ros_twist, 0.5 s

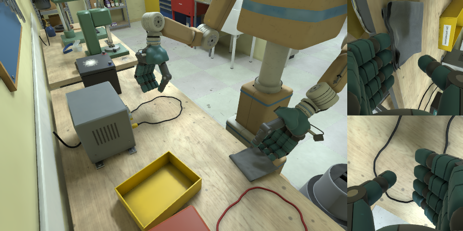R 516 -205 1041, 17 20 -96, 51 -86 -9, 30, tips 0 -29 180, 43 26 183, 14 26 183, -14 26 183, -43 26 183. L 315 248 940, 80 -13 -59, 58 -9 81, 45, tips 0 37 181, 43 -34 184, 14 -34 184, -14 -34 184, -43 -34 184. Camera 823 552 1514, -36 -69 -63, -87 50 -6

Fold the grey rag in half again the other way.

right_twist: {linear: {x: 0.000, y: 0.000, z: 0.000}, angular: {x: 0.00, y: 0.00, z: 0.00}}
right_gripper: {position: 0.030}
right_thumb: {thumb_x: 0.000, thumb_y: 0.000, thumb_z: 0.000}
right_index: {index_x: 0.000, index_y: 0.000, index_z: 0.000}
right_middle: {middle_x: 0.000, middle_y: 0.000, middle_z: 0.000}
right_ring: {ring_x: 0.000, ring_y: 0.000, ring_z: 0.000}
right_little: {little_x: 0.000, little_y: 0.000, little_z: 0.000}
left_twist: {linear: {x: -0.008, y: 0.002, z: -0.005}, angular: {x: 0.00, y: 0.00, z: 0.00}}
left_gripper: {position: 0.026}
left_thumb: {thumb_x: 0.000, thumb_y: -0.016, thumb_z: 0.000}
left_index: {index_x: 0.000, index_y: 0.014, index_z: 0.000}
left_middle: {middle_x: 0.000, middle_y: 0.014, middle_z: 0.000}
left_ring: {ring_x: 0.000, ring_y: 0.014, ring_z: 0.000}
left_little: {little_x: 0.000, little_y: 0.014, little_z: 0.000}
